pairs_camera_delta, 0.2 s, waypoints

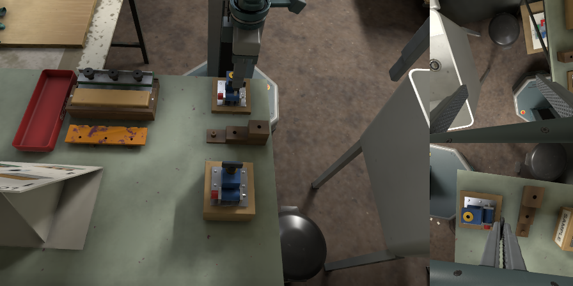R 54 -147 658, -3 48 88, -4 88 -48, 6. L 382 -116 483, -4 47 88, -100 -9 1, 128. Base. Camera 1451, 4 -48 -88

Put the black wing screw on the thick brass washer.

R: position x=-1 y=-26 z=+14 rotation rx=+1.2 ry=-15.3 rz=-28.1 grip=-5 | L: position x=+0 y=+0 z=+0 rotation rx=+0.0 ry=+0.0 rz=+0.0 | base forward=+0 left=+0 turn_left=+0.0
